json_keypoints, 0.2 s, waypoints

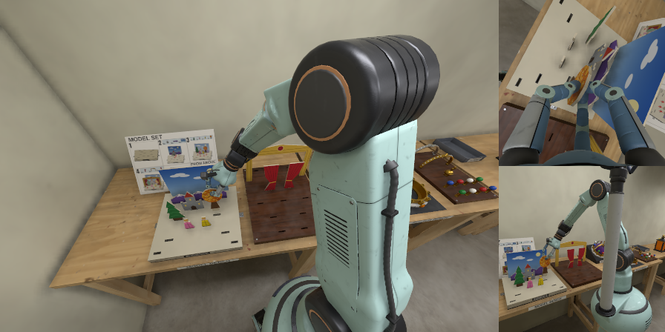R 457 155 182, 15 51 -85, 97 -25 2, 0, tips 0 -10 146, 5 5 146, -5 5 145. Base. Camera 43 178 700, 65 -28 -70, -39 -92 0
{"arm": {"points": [439.5, 94.3, 284.0, 447.7, 157.7, 181.9, 467.3, 152.5, 182.3], "thumb": [0.0, -10.2, 146.0], "index": [5.5, 4.7, 146.0], "middle": [-5.1, 4.7, 145.5]}, "base": [0.0, 0.0, 0.000]}

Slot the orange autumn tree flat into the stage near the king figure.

{"arm": {"points": [439.2, 96.1, 269.7, 436.6, 162.8, 167.7, 478.1, 152.0, 168.5], "thumb": [0.0, 11.9, 132.6], "index": [-19.6, -12.2, 123.9], "middle": [19.7, -11.4, 124.6]}, "base": [-0.1, 0.1, 0.000]}
